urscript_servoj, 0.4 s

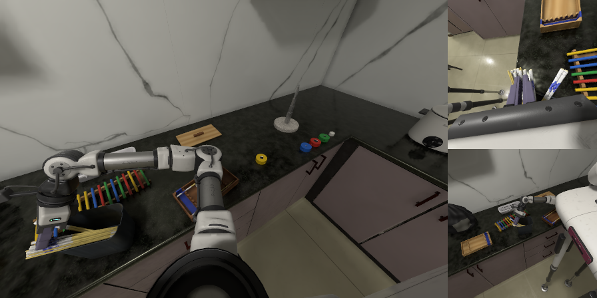R joints 13 80 -78 112 -70 69 -24, 481 415 1030, -47 50 -73, 82 55 -15, 5. Torso joints 681. Base. Head -14 43. Camera 251 -20 1478, 71 -17 -68, -24 -97 0
servoj([0.2279, 1.3969, -1.3643, 1.9544, -1.2159, 1.2124, -0.4273])
rq_move(244)
set_torso([0.681])
set_base([0.000, 0.000, 0.0000])
set_head([-0.2394, 0.7487])

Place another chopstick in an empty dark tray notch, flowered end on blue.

servoj([0.0606, 1.5985, -1.3089, 1.9042, -1.2578, 1.1998, -0.2098])
rq_move(255)
set_base([0.000, 0.000, 0.0002])
